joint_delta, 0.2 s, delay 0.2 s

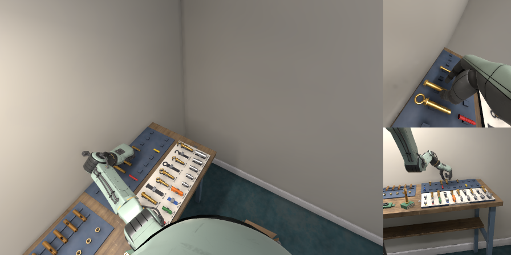R joints -61 26 66 -38 -74 85, 500 507 59, 10 17 -98, 96 -29 5, 12, tips 19 34 149, 20 79 150, 8 52 90, -13 49 79. Torso joints 783. Base. Camera 105 22 910, 63 18 -76, 27 -96 0

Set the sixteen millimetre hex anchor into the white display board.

R500502456492533527498t500501500i500497500m500500500r500500500
